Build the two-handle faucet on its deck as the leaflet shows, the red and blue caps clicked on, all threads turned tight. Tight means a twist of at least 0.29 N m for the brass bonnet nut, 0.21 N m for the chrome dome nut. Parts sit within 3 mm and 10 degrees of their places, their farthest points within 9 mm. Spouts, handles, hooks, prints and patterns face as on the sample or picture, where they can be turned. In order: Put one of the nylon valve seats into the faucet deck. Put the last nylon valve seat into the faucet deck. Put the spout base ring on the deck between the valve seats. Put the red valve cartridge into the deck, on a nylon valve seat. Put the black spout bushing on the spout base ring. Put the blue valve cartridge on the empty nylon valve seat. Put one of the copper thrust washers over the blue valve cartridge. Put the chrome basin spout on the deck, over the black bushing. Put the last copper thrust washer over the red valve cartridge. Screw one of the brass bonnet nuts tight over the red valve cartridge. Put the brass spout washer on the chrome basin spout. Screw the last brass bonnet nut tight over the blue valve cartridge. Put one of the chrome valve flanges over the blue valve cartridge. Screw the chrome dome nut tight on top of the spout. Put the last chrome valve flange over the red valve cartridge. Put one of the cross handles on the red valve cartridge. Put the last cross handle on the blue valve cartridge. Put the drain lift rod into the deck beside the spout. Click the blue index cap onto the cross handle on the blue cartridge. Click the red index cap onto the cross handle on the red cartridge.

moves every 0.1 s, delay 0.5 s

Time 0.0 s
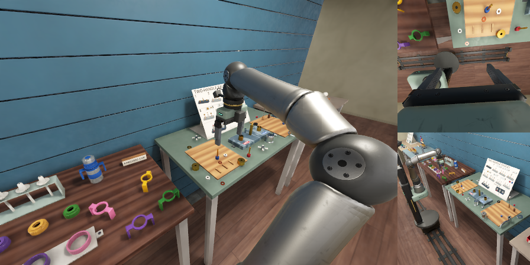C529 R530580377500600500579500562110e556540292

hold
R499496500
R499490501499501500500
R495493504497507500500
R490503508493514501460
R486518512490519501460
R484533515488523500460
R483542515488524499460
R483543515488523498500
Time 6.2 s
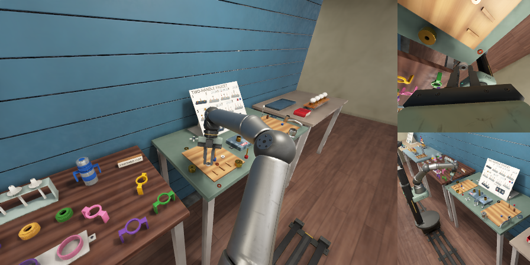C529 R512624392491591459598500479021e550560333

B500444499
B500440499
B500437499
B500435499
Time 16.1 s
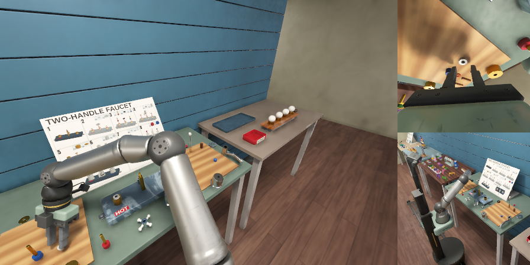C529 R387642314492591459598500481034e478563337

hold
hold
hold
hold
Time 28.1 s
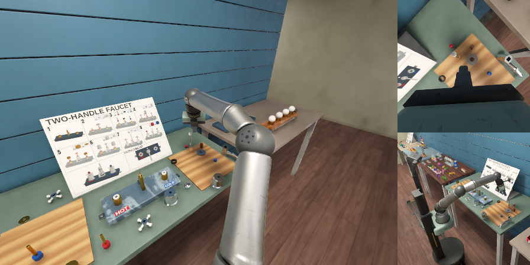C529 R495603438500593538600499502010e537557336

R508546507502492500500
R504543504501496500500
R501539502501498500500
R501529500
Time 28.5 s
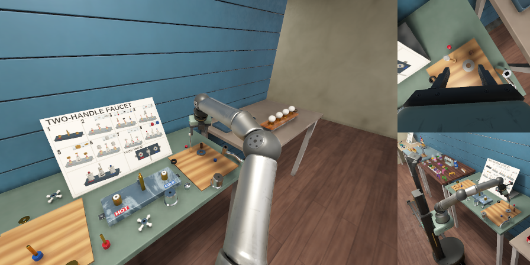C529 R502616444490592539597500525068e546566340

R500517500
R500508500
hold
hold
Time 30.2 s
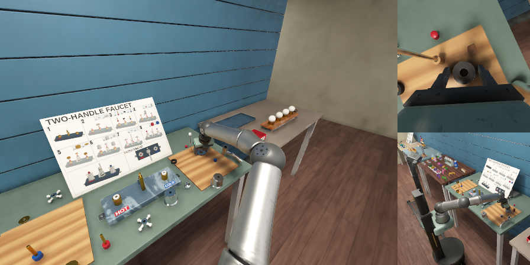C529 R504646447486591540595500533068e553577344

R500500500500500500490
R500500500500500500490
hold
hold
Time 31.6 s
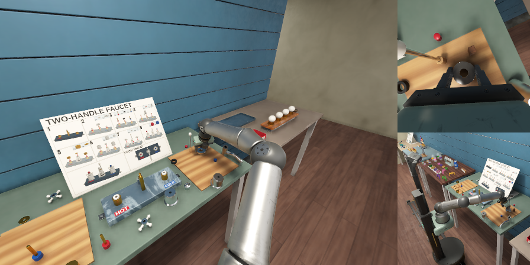C529 R502639445486591540594500533052e553574342

R464488460499494500500
R464488459499494500500
R465488460499495500500
R464488460499495500500
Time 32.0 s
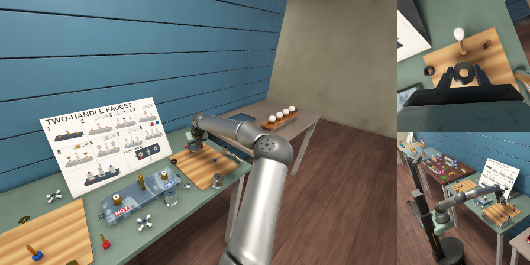C529 R490628431484591539592499539052e551563335

R464488460500494500500
R464487460500494501500
R465487460500494501500
R465488460500494500500
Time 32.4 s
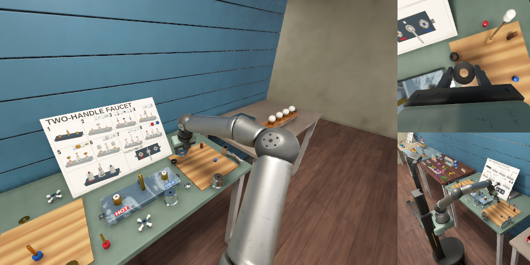C529 R474623413481591537589500546052e547554328

R465488460500495500500
R465488461499495500500
R468490464499495500500e487492494
R472493470500496500500e489494496
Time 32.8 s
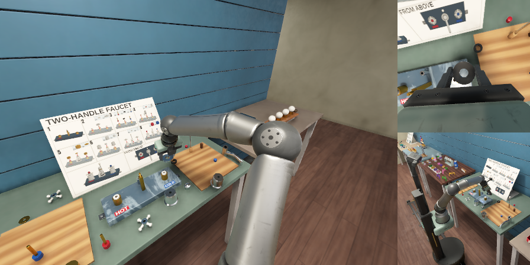C529 R458618395477591535584500554052e542547321

R481499480500497500500e492496497
R490504488500498500500e495499499
R496503496e499500500
hold
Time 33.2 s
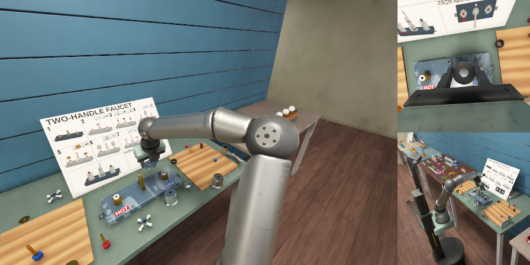C529 R443613379475591533580500560052e535542316

R500500500
hold
R500501500500500500507
R500507500
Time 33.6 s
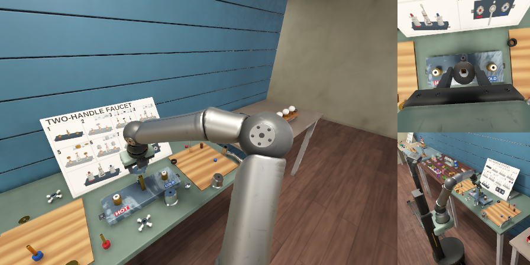C529 R437613373474591533578500563052e533540316

R500514500
R500517500
R500517500
R500517500
R500518500
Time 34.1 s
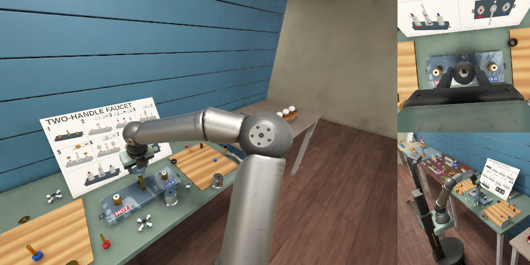C529 R437614373474591533578500563052e532541316

R500524500
R500531500500500500500
R500531500
R500528499
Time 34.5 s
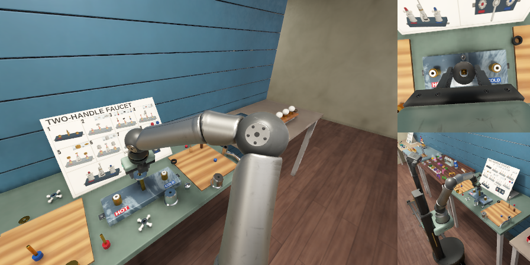C529 R437621373474591533578500563052e531541317

R501521500
R501513500
R501505500
R500502500
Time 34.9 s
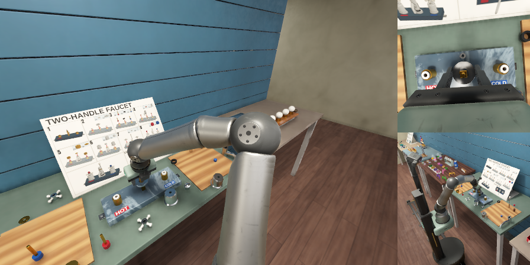C529 R437633373474591533578500563052e528542321

hold
hold
R500504500
R500506500
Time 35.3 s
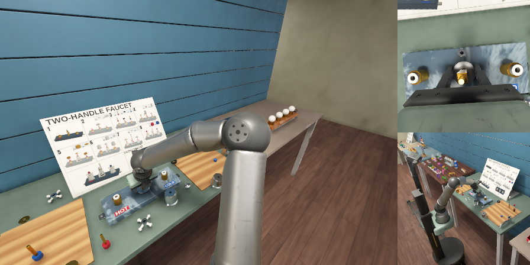C529 R437640373473591533578500563052e526543322

hold
hold
R500503500
R500501500500500500514
R500500500
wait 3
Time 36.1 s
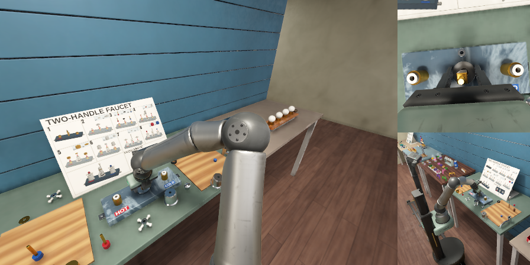C529 R437640373473590533578500563052e525543323

hold
R500492500
R500483500
R500469500
R499457499
R499452495499500499500e511496489
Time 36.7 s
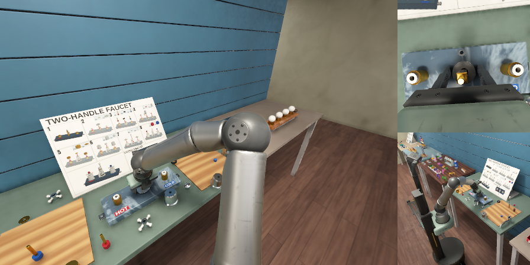C529 R437640373473590533578500563066e526543322

R497454488497500497500
R493467473494500495500
R489482458491500493497
R487498452489500492500
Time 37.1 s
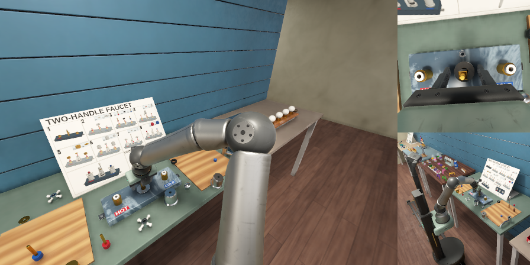C529 R437630372473590534578500563066e529541318

R487509450489500491500
R487514450489500491497e477500505
R487515449489500491500e477502509
R487515450489500491497
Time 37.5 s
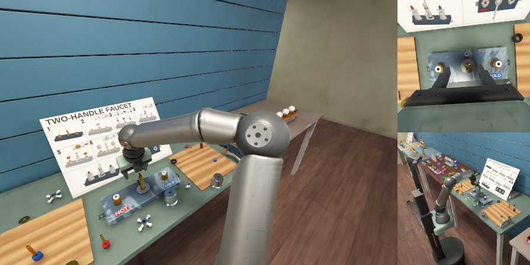C529 R435613364478594528578500563066e528538314

R487515451489500492500
R489516457490500493497
R492516466492500494500
R495514478495500496497
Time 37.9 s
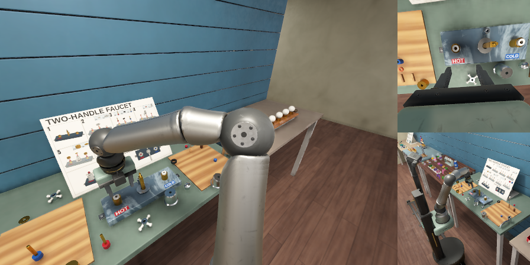C529 R429616342491599512578500563060e519538315

R497510489
R499506496499500500497
R500502499
R500500501499500500497
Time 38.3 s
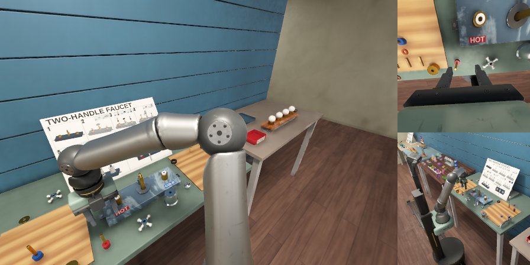C529 R424623324502600498578500563054e510539318

hold
R500500500500500500497
hold
R500500500500500500497
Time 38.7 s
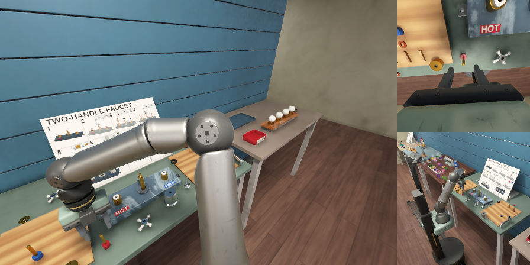C529 R423627317505600493578500563048e506541320

hold
R500500500500500500497
hold
R500500500500500500497
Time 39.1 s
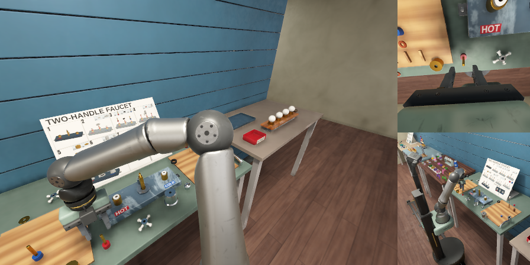C529 R423627317505600493578500563042e506541320

hold
R500500500500500500497
hold
R500500500500500500497
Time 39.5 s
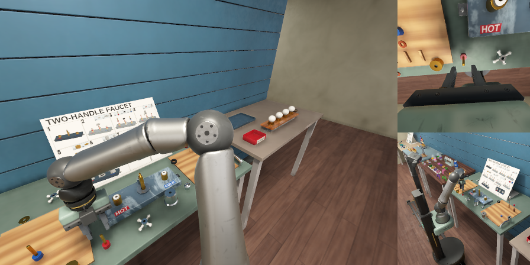C529 R423627317505600493578500563036e506541320

hold
R500500500500500500497
hold
R500504500500500500497
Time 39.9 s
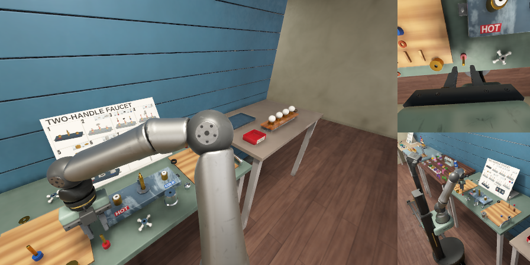C529 R423627317505600493578500563030e506541320

R499510500
R499517500
R499524500
R500528500
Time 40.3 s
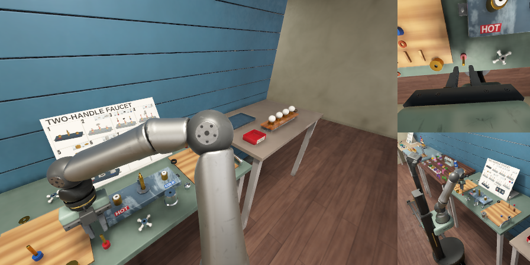C529 R423627317505600493578500563024e506541320

R500526500
R500520500
R500513500
R500507500
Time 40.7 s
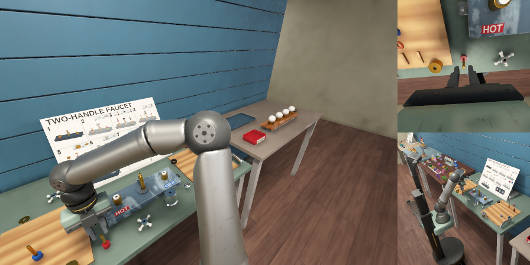C529 R422633317505600493578500563021e503543323

R500503500
hold
hold
R500499500500500500479
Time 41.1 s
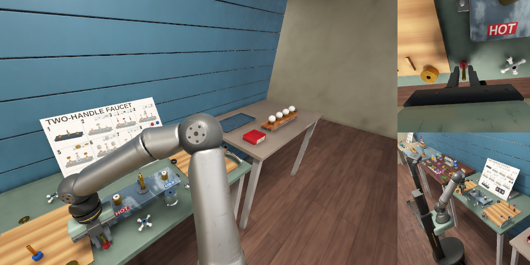C529 R423643317506600493578500563021e501545326

hold
R500500500
hold
hold
